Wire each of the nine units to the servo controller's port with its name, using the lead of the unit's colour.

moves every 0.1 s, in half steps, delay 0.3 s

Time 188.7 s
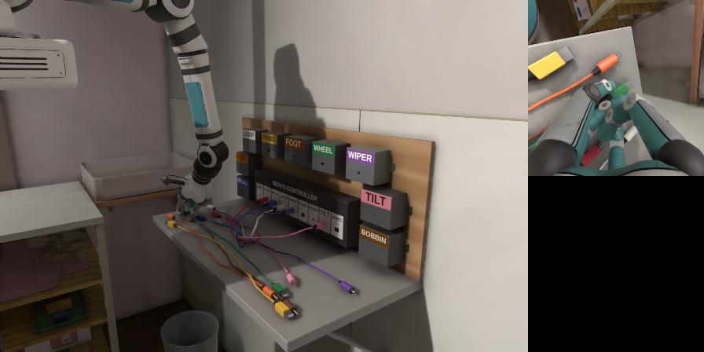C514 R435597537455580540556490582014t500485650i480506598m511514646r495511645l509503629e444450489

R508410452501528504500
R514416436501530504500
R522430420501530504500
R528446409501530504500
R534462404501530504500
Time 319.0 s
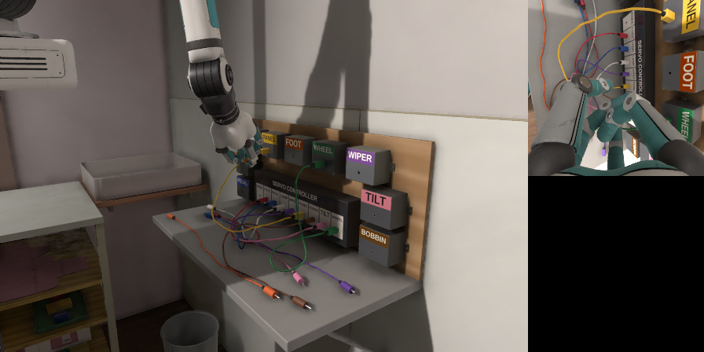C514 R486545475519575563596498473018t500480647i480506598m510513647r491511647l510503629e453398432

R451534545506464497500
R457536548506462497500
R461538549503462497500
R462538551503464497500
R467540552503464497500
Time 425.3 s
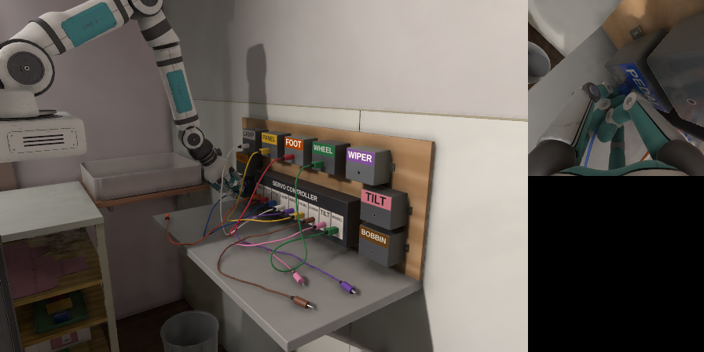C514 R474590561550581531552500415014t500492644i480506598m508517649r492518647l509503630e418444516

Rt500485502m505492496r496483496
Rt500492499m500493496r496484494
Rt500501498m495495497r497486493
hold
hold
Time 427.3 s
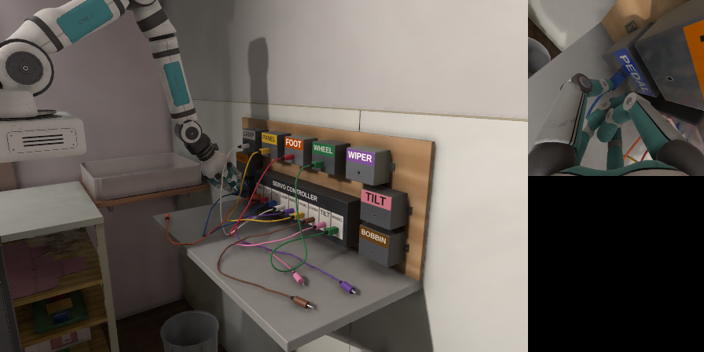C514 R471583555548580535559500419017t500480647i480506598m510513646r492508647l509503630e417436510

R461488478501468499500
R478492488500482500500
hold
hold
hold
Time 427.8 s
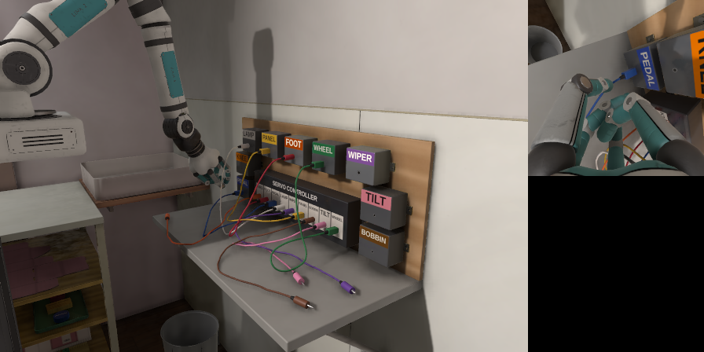C514 R462579551538579548579499439018t500480647i480506598m510513647r492511647l509503630e417431503

hold
hold
R500500497e508500506
Re512500510
Re514498512
Re514498512
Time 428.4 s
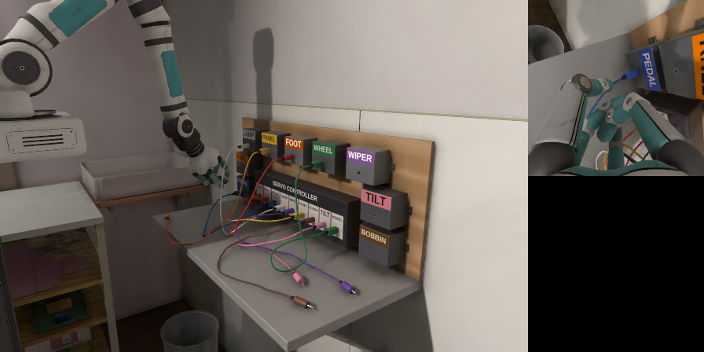C514 R462579551538579548579499439018t500480647i480506598m510513647r492511647l509503630e418431503

Re516498515
R499498499501500499500e519498515
Re520498516
R499500496e519498515
Re519498515
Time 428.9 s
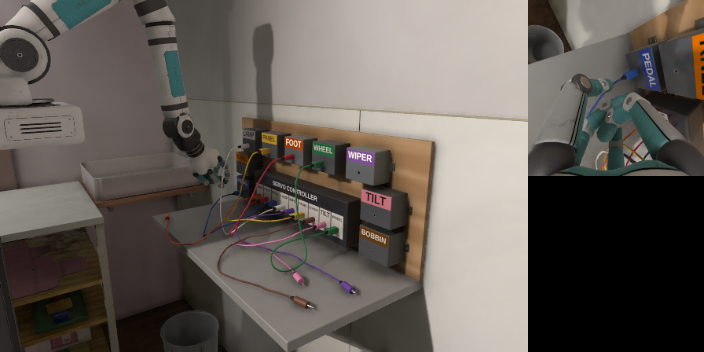C514 R462579551538579548579499439018t500480647i480506598m510513647r492511647l509503630e421430506

Re519498515
Re518498516
Re516498515
Re515498513
Re514498512
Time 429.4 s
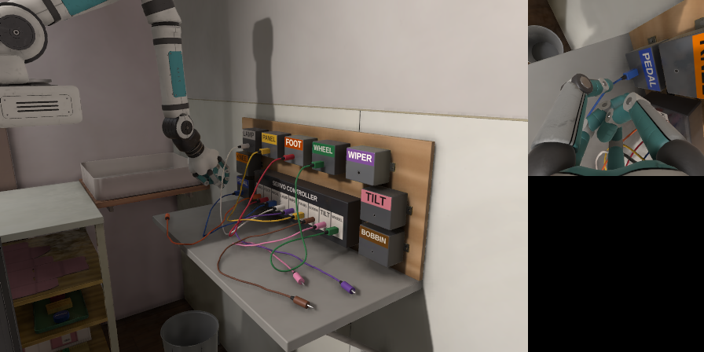C514 R462579551538579548579499439018t500480647i480506598m510513647r492511647l509503630e427429511

Re512498510
Re511498509
R500496497e508498506
Re507498505
Re504498504
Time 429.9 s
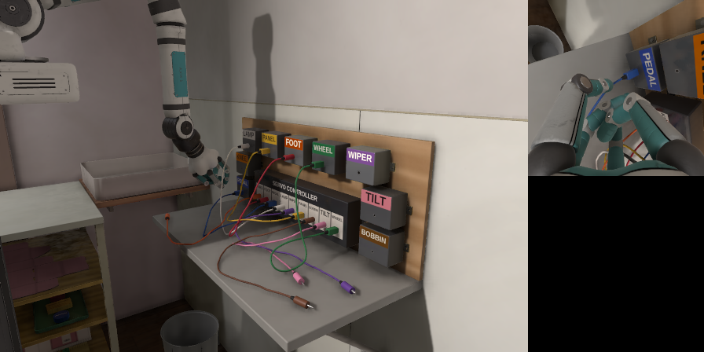C514 R462579551538579548579499439018t500480647i480506598m510513647r492511647l509503630e430428514

R499496499e504498504
hold
hold
hold
hold
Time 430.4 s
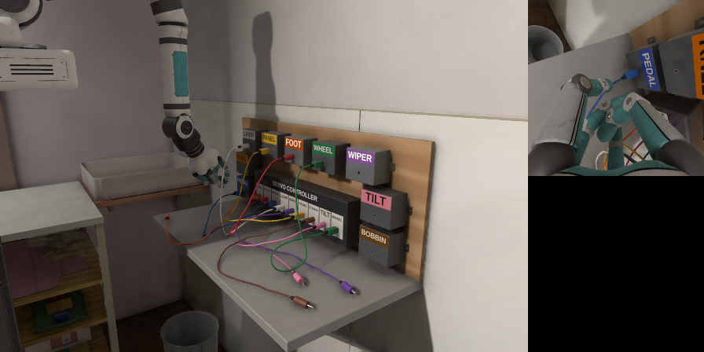C514 R462579551538579548579499439018t500480647i480506598m510513647r492511647l509503630e431428515

hold
R481494488500484500500
R461490478501468499500
R454488474503462497500
R453490475503460497500
R454490477503460497500
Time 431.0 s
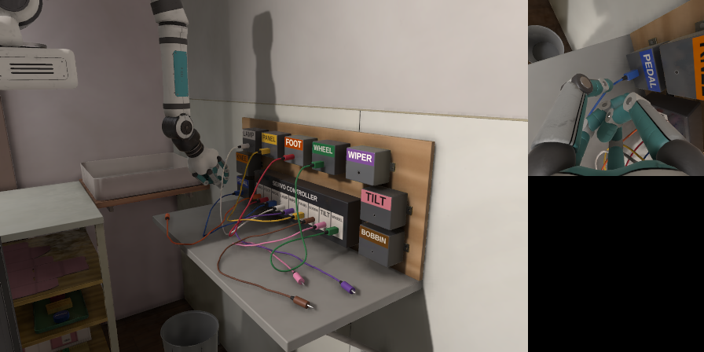C514 R459578550534579551584499445018t500480647i480506598m510513647r492511647l509503630e433427512

R454492477501462499500
R456494475501462499500
R454496474503462497500
R456500473503460497500
R459504470503460497500
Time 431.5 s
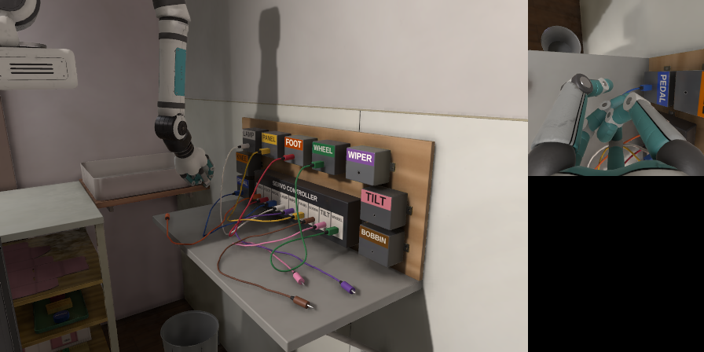C514 R446576544516577562598497479018t500480647i480506598m510513647r492511647l509503630e438426505

R463510466501462499500
R466516463501462499500
R475524463503462497500
R485530463503462497500
R493534463501462499500
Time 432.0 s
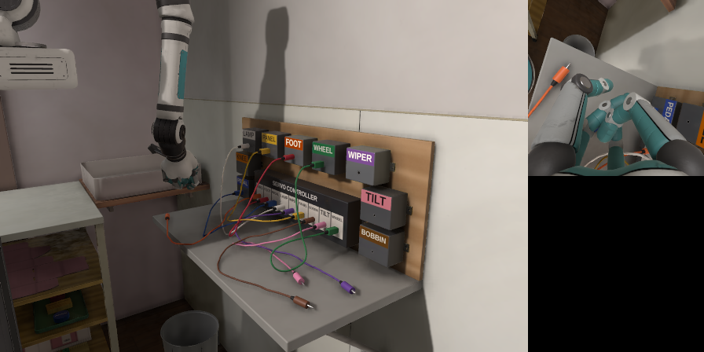C514 R434578537494576565599495515018t500480647i480506598m510513647r492511647l509503630e443429497

R500536465500462497500
R504536469500470497500
R507532475501482499500
R507524480500492500500
R505514487
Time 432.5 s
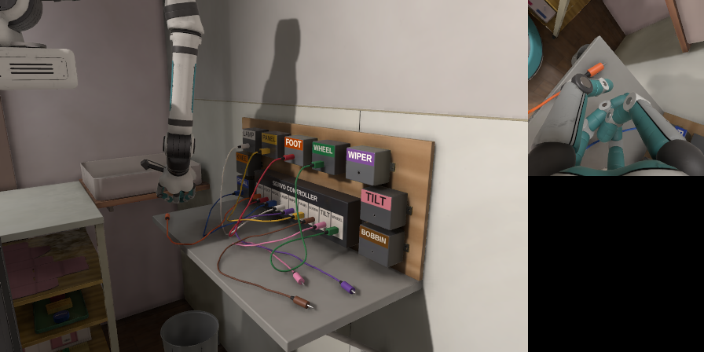C514 R431586528476575562589492545018t500480647i480506598m510513647r492511647l509503630e448437490

R503506494
hold
hold
hold
hold
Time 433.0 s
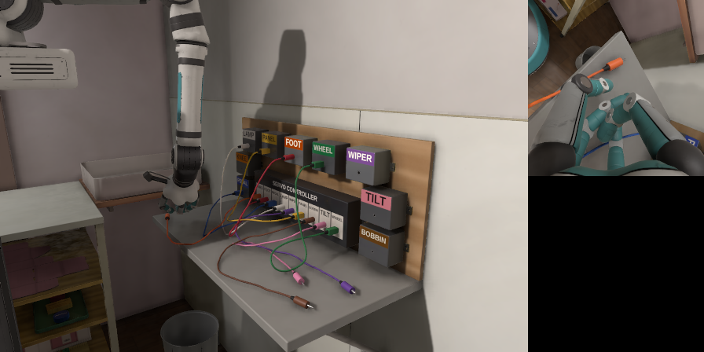C514 R432592524471575559585491552018t500480647i480506598m510513647r492511647l509503630e450443486

hold
R497498500
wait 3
R487502506500504500500
R472506514501508501500
R462514521501510501500
R462520521500510500500
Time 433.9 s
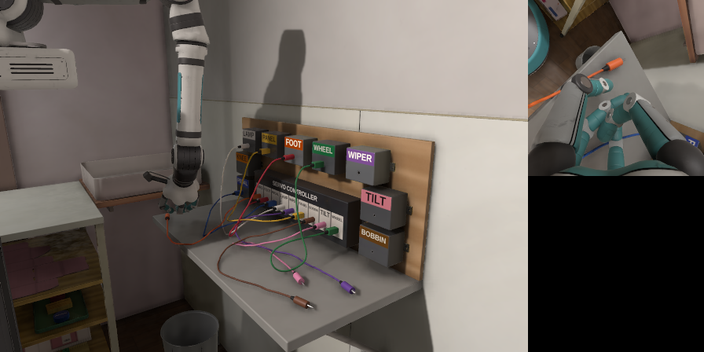C514 R432592524471575560585491552018t500480647i480506598m510513647r492511647l509503630e450443487

R470522517500508500500
R477522510501508501500
R487520506
R493516501
R499508499
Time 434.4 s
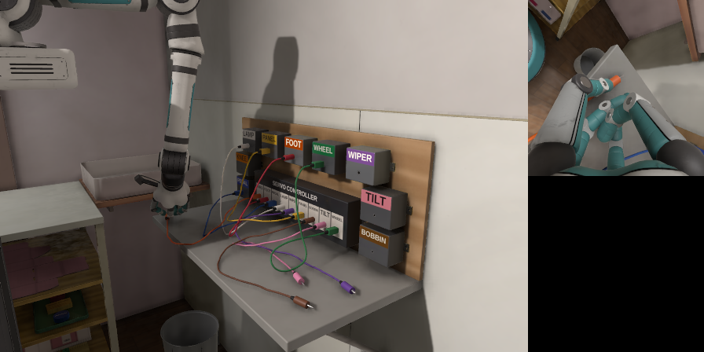C514 R424596529475575562589492545018t500480647i480506598m510513647r492511647l509503630e448448494

hold
hold
Rr497501501
Rr496501501
Rt500505500r498500500
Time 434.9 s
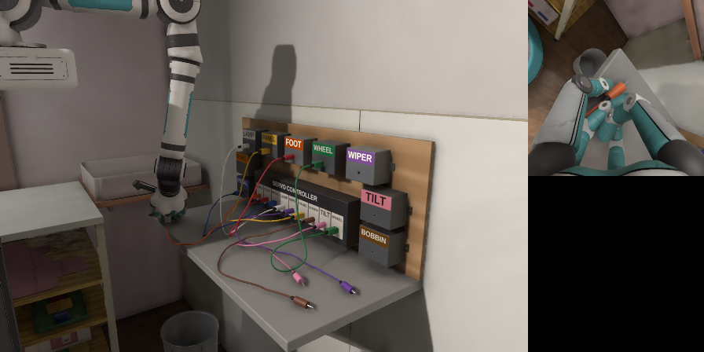C514 R423600531476574563590492544017t500480647i480506598m510513647r493511646l509503630e448452495

Rt500506500r504493495
Rt500507499
Rt500508498r504493496
Rt500509497
Rt500511496
Rt500512494
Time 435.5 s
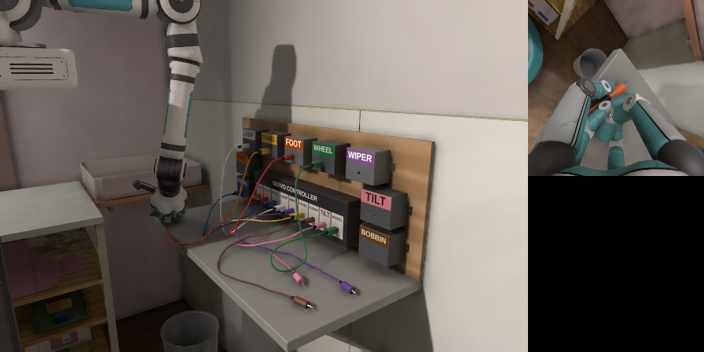C514 R423600530476574563590492544013t500484648i480506598m510513647r494509644l509503630e448452495

hold
Rr503492495
R499498499t500508495r503490494
hold
hold
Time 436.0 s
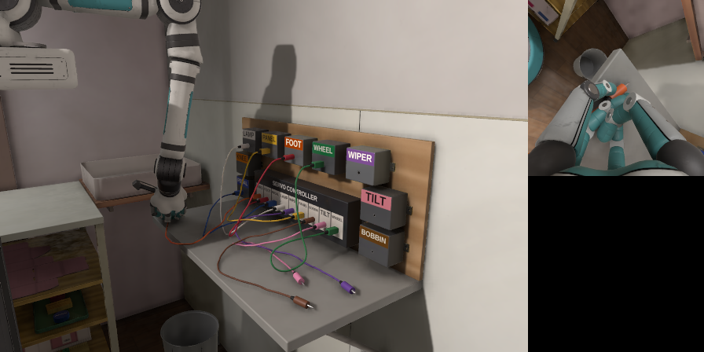C514 R423600530476574563590492544012t500488647i480506598m510513647r494512646l509503630e448452495

R510480505499504499500
R521460514497510497500
R526450520496520493500
R525448521495530488500
R526446520495534486500
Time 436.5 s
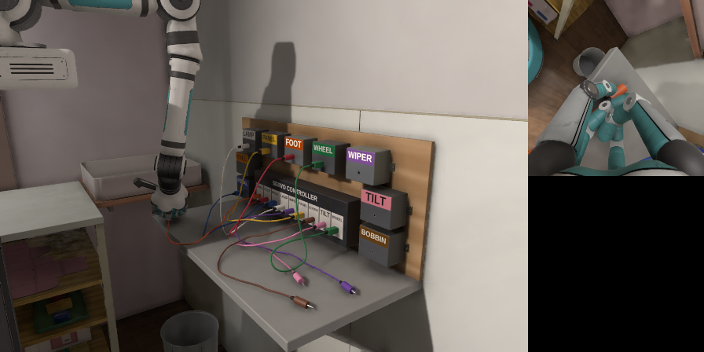C514 R425596532479575563591492540012t500487647i480506598m510513647r494512645l509503630e447447497

R526446520494534484500
R527448521494534484500
R529450523495536486500
R530452524495536486500
R531452525495536486500
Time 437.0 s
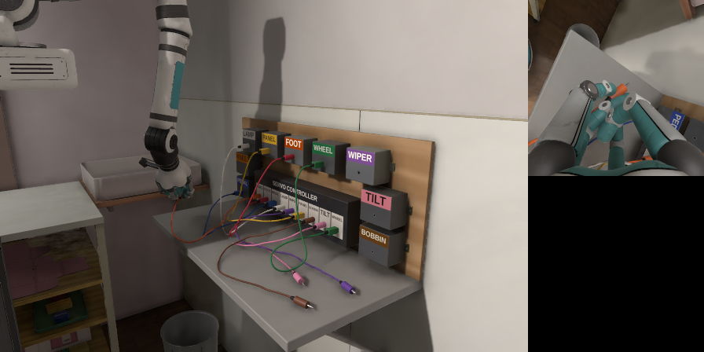C514 R433582538507580560597481513012t500487647i480506598m510513647r494512645l509503630e439431506

R534456526494536487500
R537460529492534485500
R541466530494534484500
R544474533495536486500
R547482533495536486500
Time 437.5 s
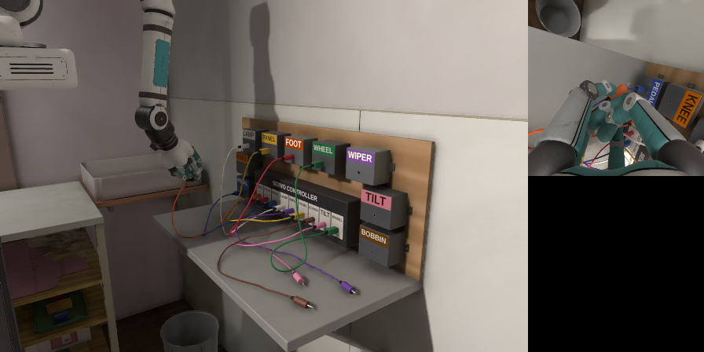C514 R443570545535580548594469483012t500488647i480506598m510513647r494512645l509503630e424418517

R552490533494536484500
R554496529492536485500
R553500525494534487500
R547504519495530488500
R543504515496524490500
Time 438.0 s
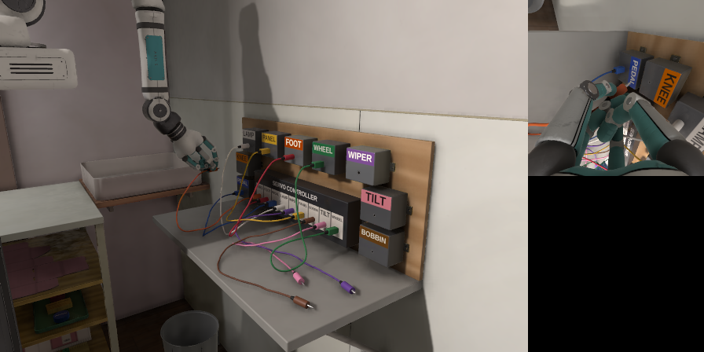C514 R457566554559576528578456456012t500488647i480506598m510513647r494512645l509503630e414417526

R532502509497514494500
R522500504
R511500498
hold
hold
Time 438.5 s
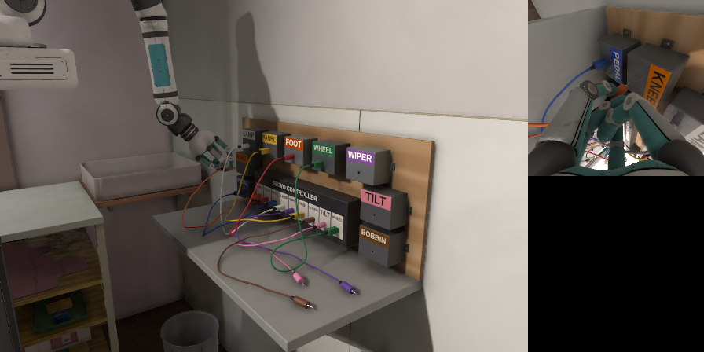C514 R468567558567573514566449445012t500488647i480506598m510513647r494512645l509503630e413422529

hold
R504496504496498504500
R511494509494498508500
R511496506495498507500
R508498500
R506500497
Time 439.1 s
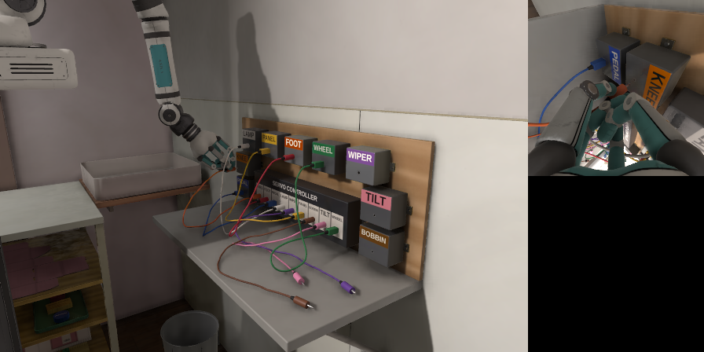C514 R468567558566574514567449446012t500488647i480506598m510513647r494512645l509503630e413422529

R506500495
R504500496503494497500
R504498499504492496500
R504496502501498499500
R504496504497506503500
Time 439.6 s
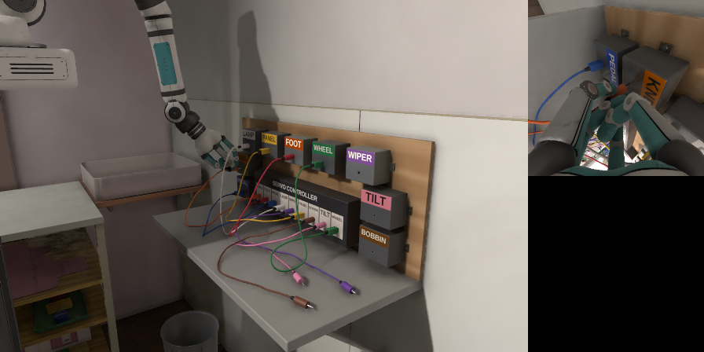C514 R471567559564576513570450448012t500488647i480506598m510513647r494512645l509503630e415422527

hold
R501498501
hold
R501498499501502501500
hold
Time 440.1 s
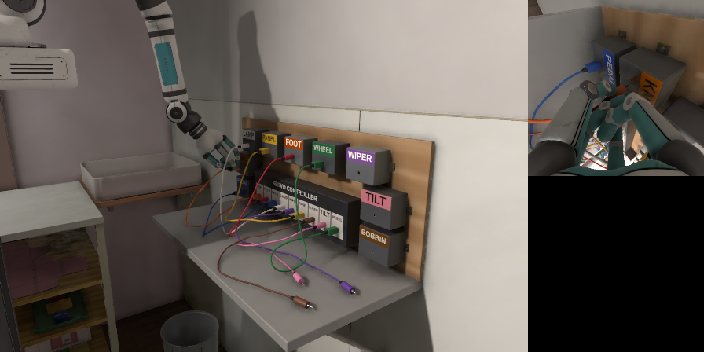C514 R472567560564576513570450448012t500487647i480506598m510513647r492511646l509503630e415422528

R500498497500500500500
R503498497
R506498500
R508498503
R510498505
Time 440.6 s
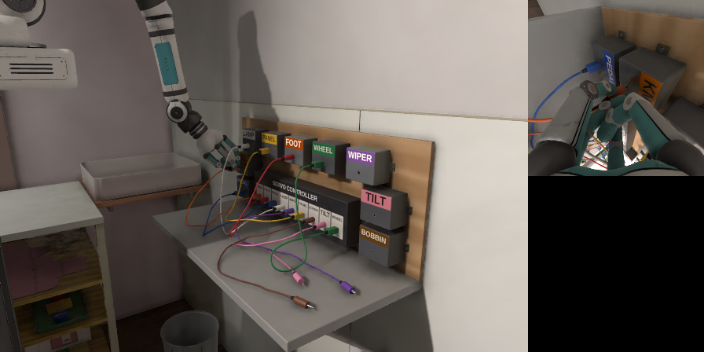C514 R472567560564576513570451448012t500487647i480506598m510513647r492511646l509503630e415422528

R513498505
hold
R507496502
hold
hold
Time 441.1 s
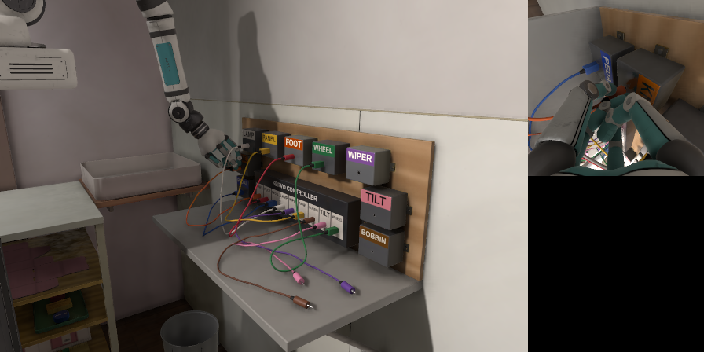C514 R473568561563576512570451448013t500487647i480506598m510513647r491510645l509503630e415423527

Rt500493501m502503500r498503500
Rr499504500
Rt500493501m502503500
Rt500493501r499504500
Rt500497500m506505503r497503500
Rt500500499m507506504r497503500
